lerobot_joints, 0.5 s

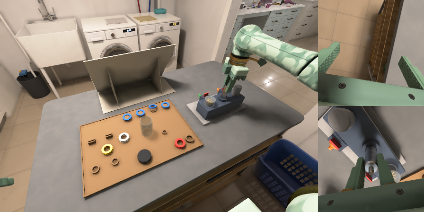R joints 82 70 -68 76 121 -115 157, 498 -531 143, -1 0 -100, -92 40 0, 23. L joints 28 67 -26 121 80 -92 67, 476 363 80, 42 0 -91, 0 -100 0, 110. Torso joints 287. Base. Head -25 44. Camera 161 -35 526, 65 -30 -70, -42 -91 0
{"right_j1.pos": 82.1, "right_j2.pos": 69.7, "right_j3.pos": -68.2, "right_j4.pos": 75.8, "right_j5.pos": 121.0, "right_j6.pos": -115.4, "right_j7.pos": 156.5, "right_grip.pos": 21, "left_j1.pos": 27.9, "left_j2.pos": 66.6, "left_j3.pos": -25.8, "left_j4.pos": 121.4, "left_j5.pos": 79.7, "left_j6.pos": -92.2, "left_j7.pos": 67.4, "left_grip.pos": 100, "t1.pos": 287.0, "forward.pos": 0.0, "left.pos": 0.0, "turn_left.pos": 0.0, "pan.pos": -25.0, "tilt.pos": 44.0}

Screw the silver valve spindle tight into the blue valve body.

{"right_j1.pos": 79.8, "right_j2.pos": 69.3, "right_j3.pos": -64.9, "right_j4.pos": 76.1, "right_j5.pos": 120.2, "right_j6.pos": -116.8, "right_j7.pos": 128.8, "right_grip.pos": 34, "left_j1.pos": 27.9, "left_j2.pos": 66.6, "left_j3.pos": -25.8, "left_j4.pos": 121.4, "left_j5.pos": 79.7, "left_j6.pos": -92.2, "left_j7.pos": 67.4, "left_grip.pos": 100, "t1.pos": 287.1, "forward.pos": 0.1, "left.pos": 0.1, "turn_left.pos": 0.0, "pan.pos": -25.0, "tilt.pos": 44.0}
